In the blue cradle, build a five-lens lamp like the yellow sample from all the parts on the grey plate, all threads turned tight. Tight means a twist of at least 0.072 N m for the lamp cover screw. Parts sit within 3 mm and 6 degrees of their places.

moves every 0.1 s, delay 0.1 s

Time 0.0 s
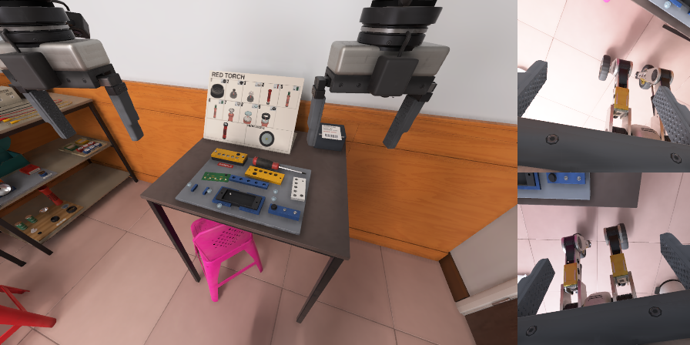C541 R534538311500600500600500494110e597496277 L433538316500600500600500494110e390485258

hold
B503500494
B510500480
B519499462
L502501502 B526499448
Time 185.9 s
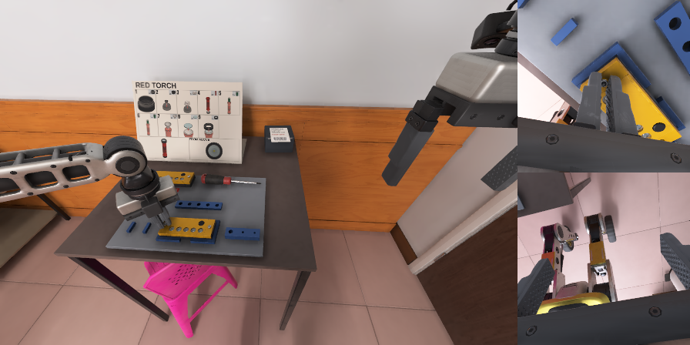C541 R554538289500600500600500494110e616502257 L437604317500600500589500545007e381537273

L500500500500559500500
L500500500500559500500e500496501
L500500500500559500500
L500500500500559500500
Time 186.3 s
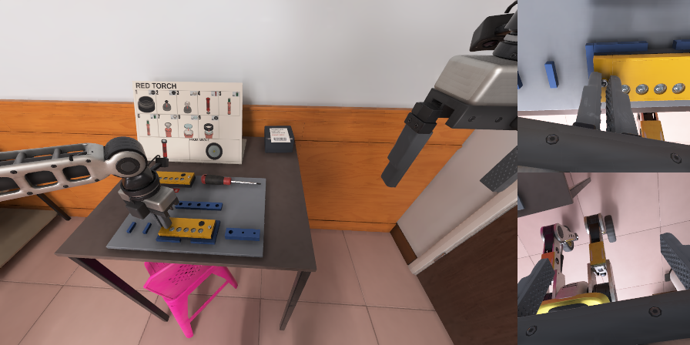C541 R554538289500600500600500494110e616502257 L437604317500600500591500458007e381535274

L500500500500559500500
L500500500500559500500
L500500500500559500500e501498501
L500500500500559500500
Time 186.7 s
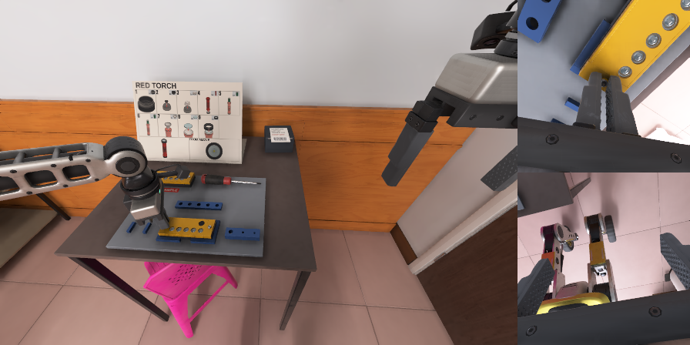C541 R554538289500600500600500494110e616502257 L437604317500600500524500403007e381535274

L500500500500559500500
L500500500500558500500e500496501
L500500500500558500500
L500500500500559500500
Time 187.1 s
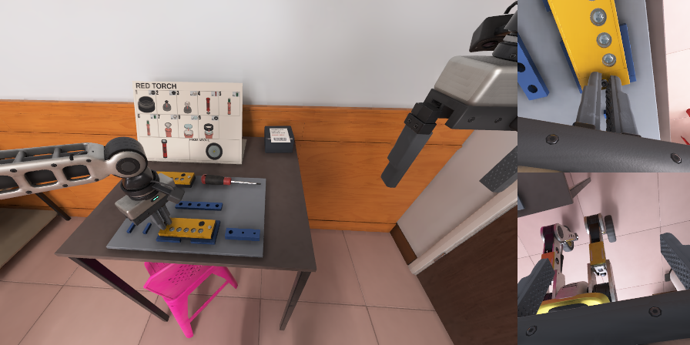C541 R554538289500600500600500494110e616502257 L437604317500600500439500420007e381534274

L500500500500560500500
L500500500500559500500
L500500500500559500500e499496500
L500500500500556500500
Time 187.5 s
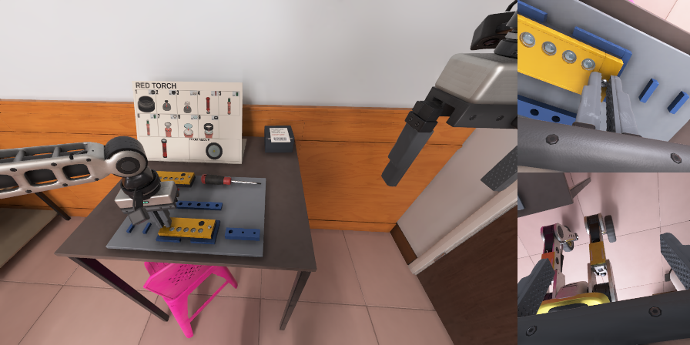C541 R554538289500600500600500494110e616502257 L437604317500600500400500498008e381534274

L500500500500549500500
L500500500500534500510
L500500500500516500507
hold
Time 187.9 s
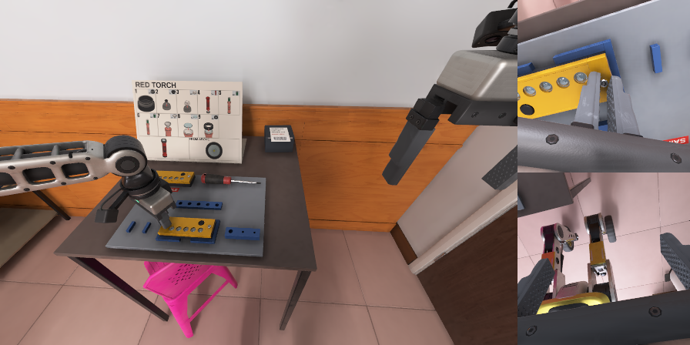C541 R554537289500600500600500494110e616502257 L437603317500600500417500556018e381533274

hold
hold
hold
L500495500
L500490501500499500532
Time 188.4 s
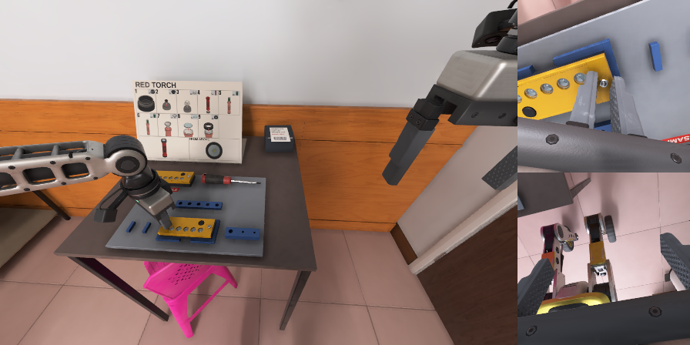C541 R554537289500600500600500494110e616502257 L437603317500600500418500557015e381533274

L502488504500494500500
L504490509500487500500
L509494519500475500500
L513498529500463500500e517499522
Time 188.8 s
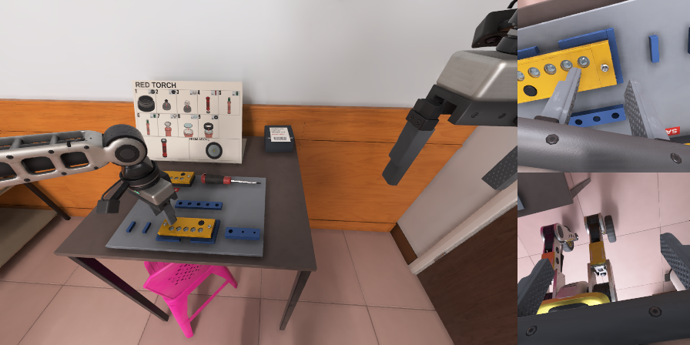C541 R554538289500600500600500494110e616502257 L438599319500600500413500549047e382532276

L516500535500454500500e523499527
L517500538500449500500e526499528
L518500539499447500500
L518500540497447498500
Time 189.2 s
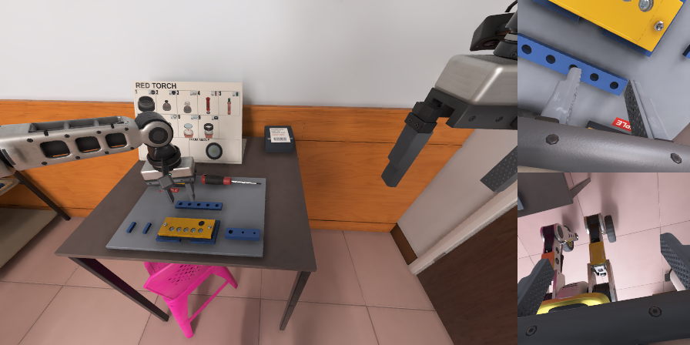C541 R554538289500600500600500494110e616502257 L445598336500600499403500475047e392531287

L520500539493447494500
L522500537489448488500
L523499536488451480500e523512513
L521499534489456475500e515514507
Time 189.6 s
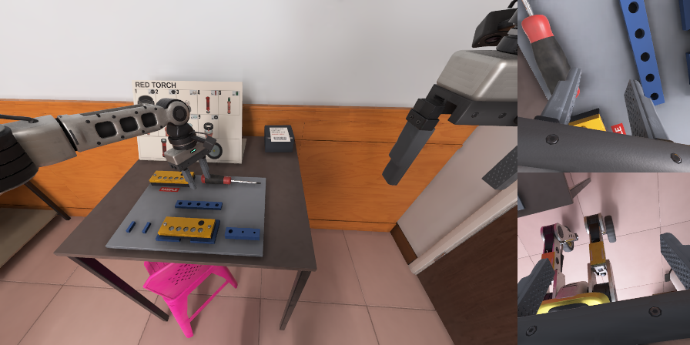C541 R554538289500600500600500494110e616502257 L455598353518598491451501413047e405535297

L517499527492466475500
L512501518496478478500
L506502509499489485500
L501504503500496492500
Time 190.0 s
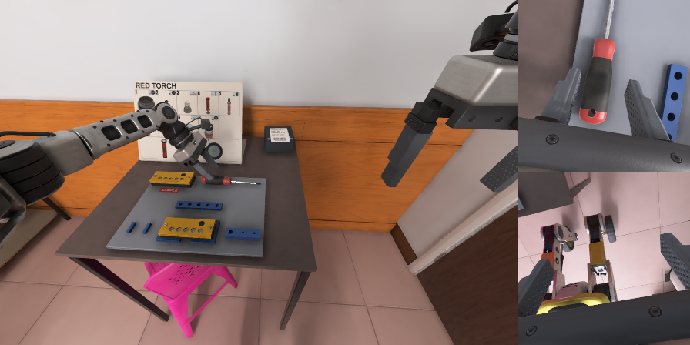C541 R554538289500600500600500494110e616502257 L462599363553585496494499400047e409543298

L500503501501499496500
hold
hold
hold
L500504499
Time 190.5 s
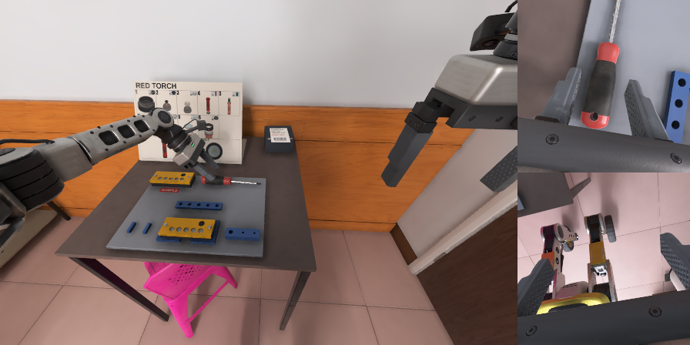C541 R554538289500600500600500494110e616502257 L462600364558582498495500400047e408545297

L501507499500501500500
L501512499
L500515500
L500516500
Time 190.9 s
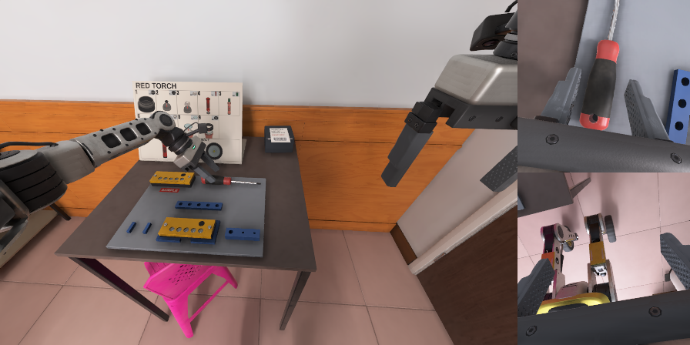C541 R554538289500600500600500494110e616502257 L462603363558582497494500400047e409547297

L500514500
L500509500
L500504500
hold
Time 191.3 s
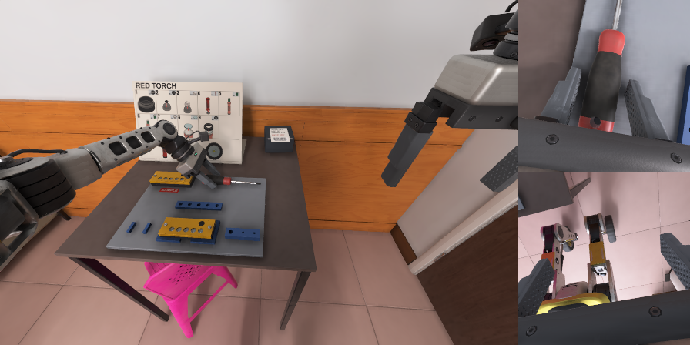C541 R554538289500600500600500494110e616502257 L462609363558582497494500400047e410549297

hold
L500500500500500500460
L500500500500500500460
L500500500500500500465
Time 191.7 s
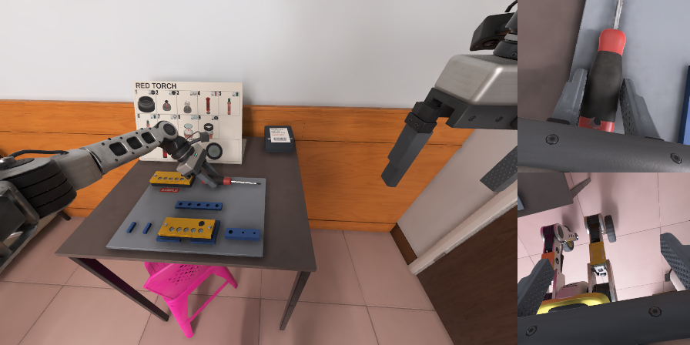C541 R554538289500600500600500494110e616502257 L462609363558582497494500400033e411550297

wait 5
L500495500
L500488500
L500476500500498501500e492485501
L500466498500495502500
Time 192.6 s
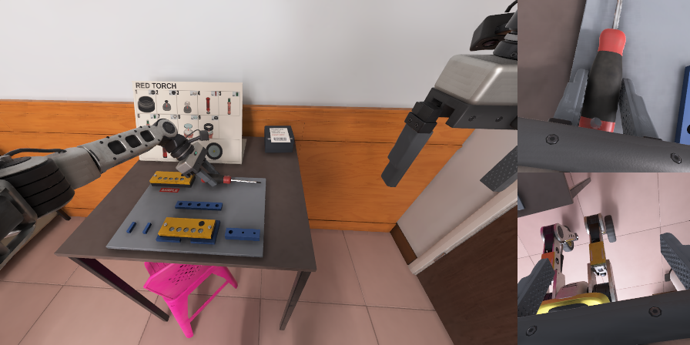C541 R554538289500600500600500494110e616502257 L462606363557582497494500400033e410549297

L500459494499487506500
L501457489498477510500
L501460486497470513500
L501465483495466514500
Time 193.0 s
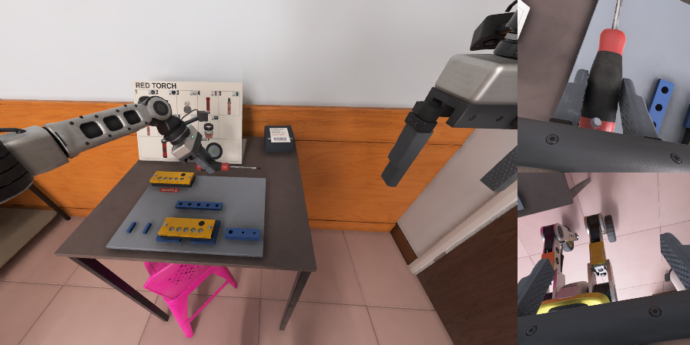C541 R554538289500600500600500494110e616502257 L462590361549587507515500401033e401537294

L501466481492463515500e501463500
L501462479488458515500
L501460477485453515500
L502464475481451513500
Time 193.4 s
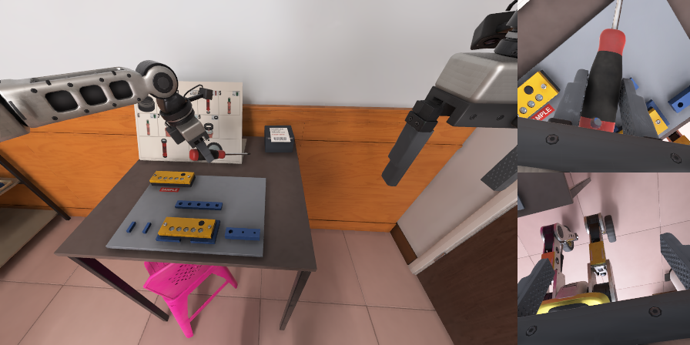C541 R554538289500600500600500494110e616502257 L462573353520597516566499425033e400522293

L502471474479450509500
L503482473477450505500e519486507
L504491473476451501500e510494504
L504497473477451497500e495505499
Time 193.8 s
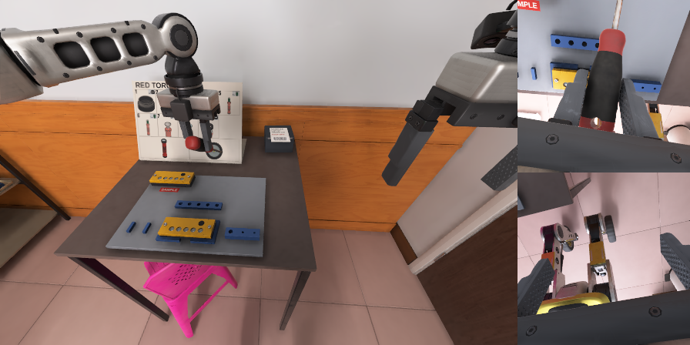C541 R554538289500600500600500494110e616502257 L463561341500600492600499491033e410512297

L504499474478450493500e480511492
L504500474480450489500e467512483
L506499475483451485500e456514472
L506499475486451482500e448518460
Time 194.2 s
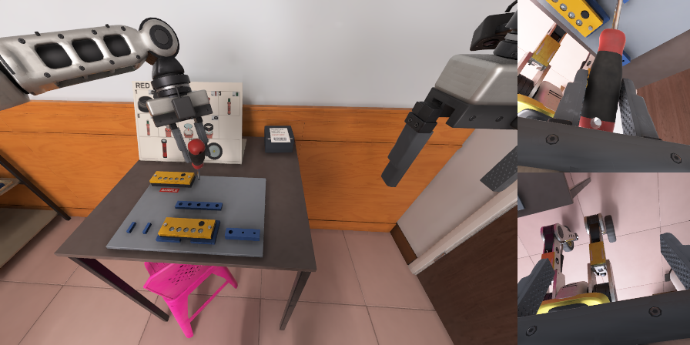C541 R554538289500600500600500494110e616502257 L465560330527591468578499562033e402515293

L505499477489451480500e447517449
L505498479493454480500
L504498482496460482500
L503499487499471486500
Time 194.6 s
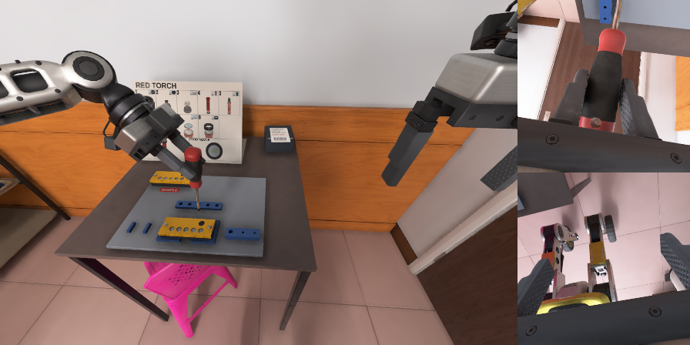C541 R554538289500600500600500494110e616502257 L467560320568572489516499599033e381523273

L501499493500483492500
L501499497500493497500
hold
hold
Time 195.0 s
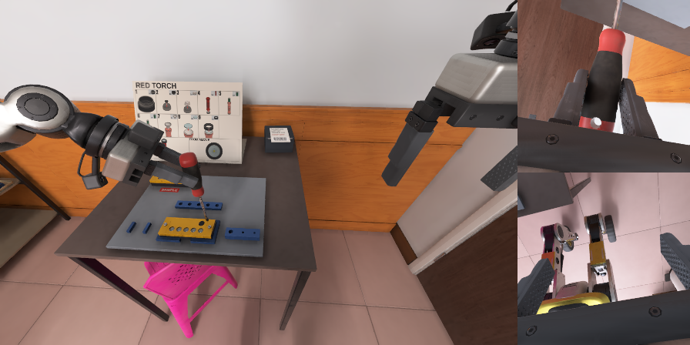C541 R554538289500600500600500494110e616502257 L468559316578562511486500599033e374526260

L499502500
L499504500
L500507501
L500509500
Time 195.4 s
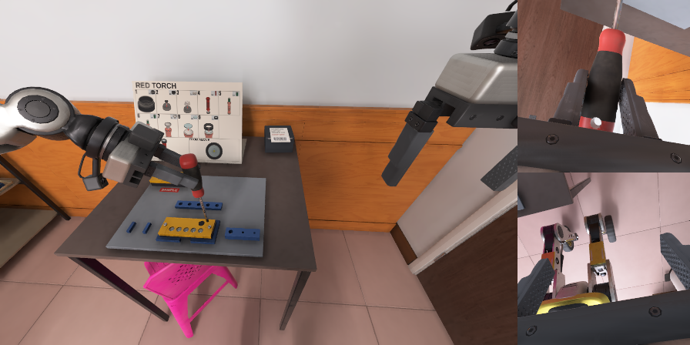C541 R554538289500600500600500494110e616502257 L468560316578562511486500599033e374527259

L500510500
L500509500
L500507500
L500505500
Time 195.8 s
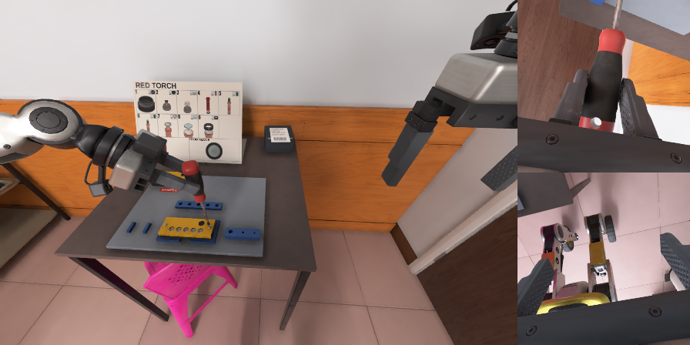C541 R554538289500600500600500494110e616502257 L468564316578562511486500599033e374528260

L500503500
L500502500
hold
hold
L500502500500504500500
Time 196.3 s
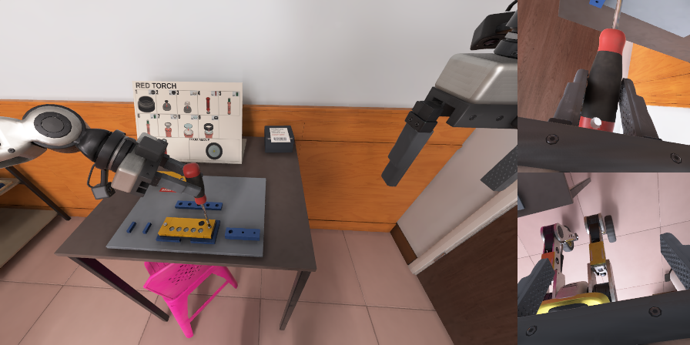C541 R554538289500600500600500494110e616502257 L468565316578562511486500599033e374528260

L500502499500508500500
L500502499500513500500
L500502499500518500500
L501503499500520500500
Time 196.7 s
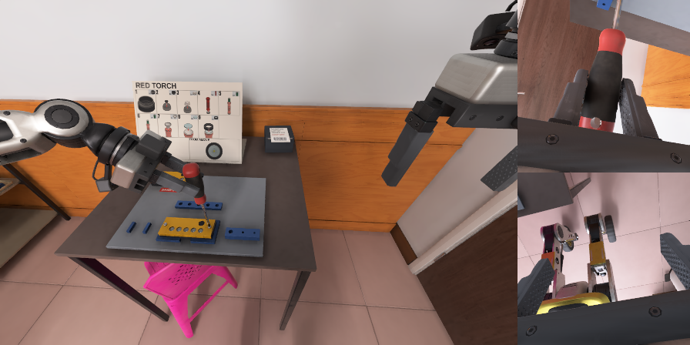C541 R554538289500600500600500494110e616502257 L468565316579562499501500600033e375528263

L501503498500519500500
L500503498501519500500e512497520
L500503498500520500500
L500502499500519500500
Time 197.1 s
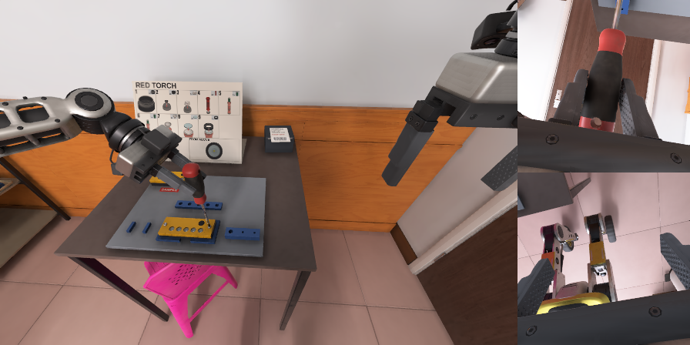C541 R554538289500600500600500494110e616502257 L468565315575562476530500595033e379527272

L500502499500519500500
L500502498500520500500
L500502498500520500500
L499502498500520500500
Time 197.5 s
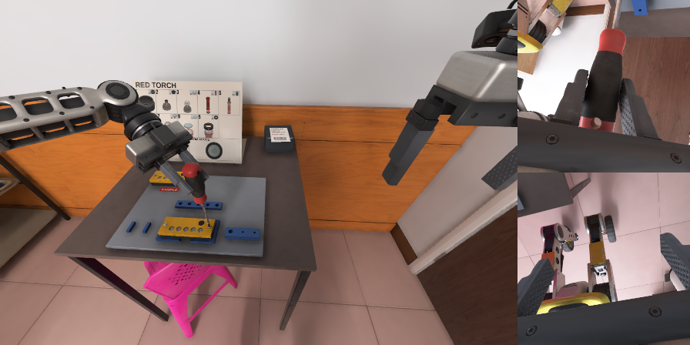C541 R554538289500600500600500494110e616502257 L468565315565562456556500583033e386527281

L499502498500520499500
L499502499500520500500
L500502499500519500500
L500502499500515500500
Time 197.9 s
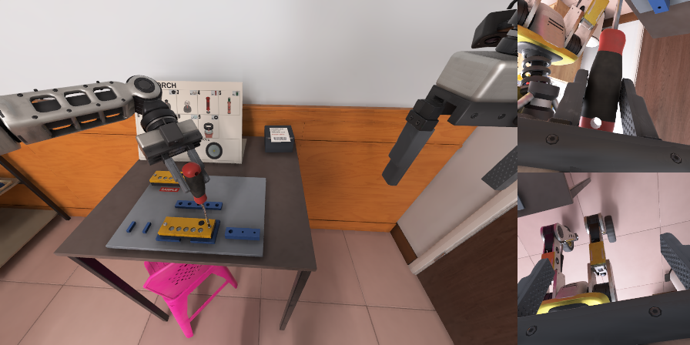C541 R554538289500600500600500494110e616502257 L467565314550562439577500564033e395528290

L499502499500510499500
L499502499500506499500
hold
hold
